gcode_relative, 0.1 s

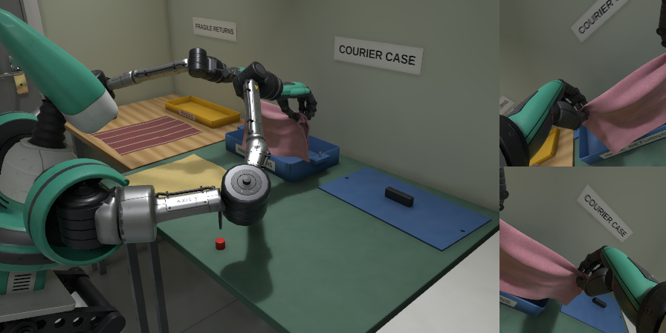R 741 -149 203, 39 -3 -92, 92 -5 39, 6, tips 16 41 122, 21 61 125, 4 62 125, -12 57 122, -28 59 109. L 751 57 204, 40 -2 -91, -91 4 -40, 3, tips 16 -42 122, 21 -60 125, 4 -60 124, -12 -57 122, -27 -59 109. Base. Camera -122 -961 601, 58 69 -42, 76 -65 -2

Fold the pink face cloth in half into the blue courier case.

T1 G91 G1 X19.5 Y9.6 Z-1.6 A-0.1 B-1.6 C-0.3 S0.0
T2 G91 G1 X19.6 Y9.4 Z-0.4 A0.0 B-1.7 C0.0 S0.2
